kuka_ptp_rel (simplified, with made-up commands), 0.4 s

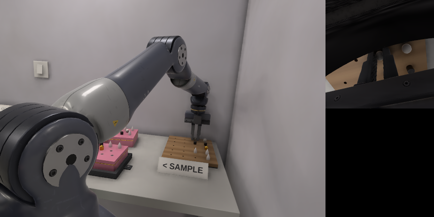R joints -3 69 35 0 76 -21, 709 34 890, 0 0 -100, 40 -92 0, 13. Torso joints 507. Base. Camera -51 -260 1174, 83 52 -19, 54 -84 6

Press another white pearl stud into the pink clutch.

PTP_REL {A1 -0.06, A2 -1.17, A3 -0.52, A4 0.00, A5 1.68, A6 0.06}
GRIP(0.0)
